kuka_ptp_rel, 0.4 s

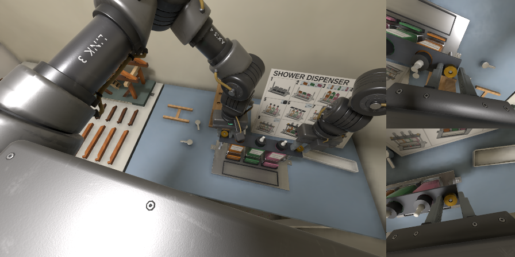R joints 96 42 -112 114 -72 -3 156, 465 -289 141, 0 0 -100, 8 -100 0, 35. L joints 107 -9 -127 101 -48 10 -151, 444 -10 142, 0 0 -100, -20 98 0, 35. Torso joints 795. Base. Camera 116 19 676, 50 15 -85, 29 -96 0

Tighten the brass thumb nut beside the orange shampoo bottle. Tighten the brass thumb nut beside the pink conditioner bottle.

R: PTP_REL {A1 1.47, A2 -0.53, A3 -3.32, A4 0.00, A5 2.59, A6 0.17, A7 -50.67}
L: PTP_REL {A1 -4.83, A2 2.29, A3 6.34, A4 -1.61, A5 -8.53, A6 -2.28, A7 47.31}
SET_torso({t1 4.0})
